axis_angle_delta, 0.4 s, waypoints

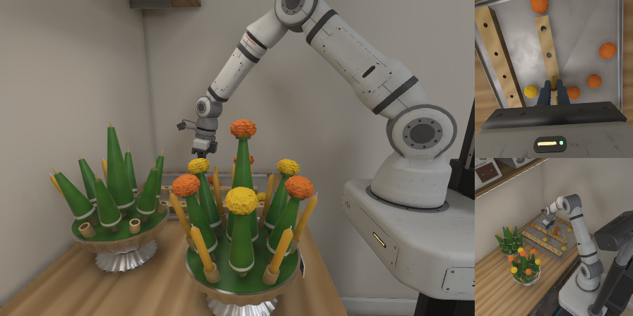R 602 -253 889, 17 -2 -98, -9 -100 0, 12. Base. Camera 441 547 1156, 3 -96 -26, -100 -4 0

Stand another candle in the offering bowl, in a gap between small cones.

position: 0.0 2.5 13.8; rotation: -0.52 0.19 0.83 1.7; gripper: 1.0
